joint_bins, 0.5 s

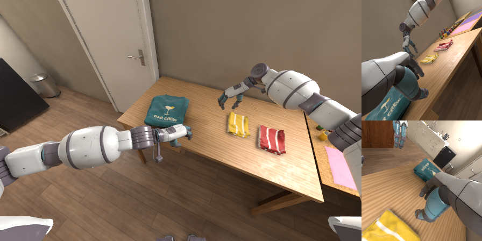R joints 68 46 -64 70 105 -74 -73, 732 -305 969, 0 0 -100, 6 100 0, 44, tips 22 25 153, 30 90 154, 6 90 154. L joints 54 52 -80 127 23 -34 37, 486 -14 953, 22 -29 -93, -53 77 -36, 42, tips 21 -27 153, 30 -89 155, 6 -89 154. Torso joints 569. Base. Head 0 49. Camera 104 0 1546, 66 0 -75, 0 -100 0

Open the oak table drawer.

128 128 128 128 128 128 128 95 128 128 128 128 128 128 128 128 128 52 147 182 128 40 163 183 91 128 128 128 128 128 128 128 128 128 128 128 128 128 128 128
